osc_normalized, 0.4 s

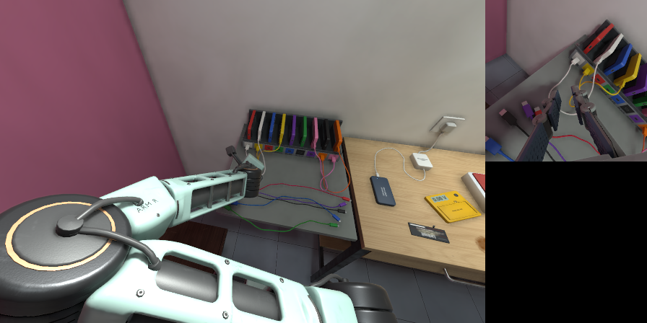R 466 254 122, 73 16 -66, 65 -47 60, 23. Base. Camera -5 154 697, 63 16 -76, 24 -97 0

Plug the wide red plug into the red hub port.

[-0.111, -0.049, -0.097, 0.335, 0.202, 0.189, 0.67, 0.000, 0.000, 0.000]
